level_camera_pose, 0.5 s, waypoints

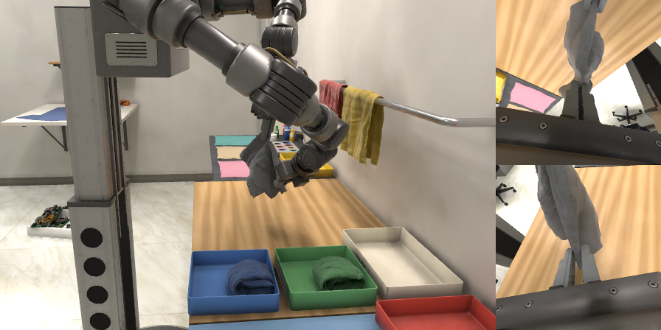R 100 383 1147, -38 62 68, 87 0 49, 12. L 56 260 1223, -16 94 30, -87 0 -49, 3. Base. Camera 537, 0 28 96, 100 -1 0
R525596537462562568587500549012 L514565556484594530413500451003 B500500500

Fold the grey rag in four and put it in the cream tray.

R522599542464547581591500540006 L515564556483591539409501460000
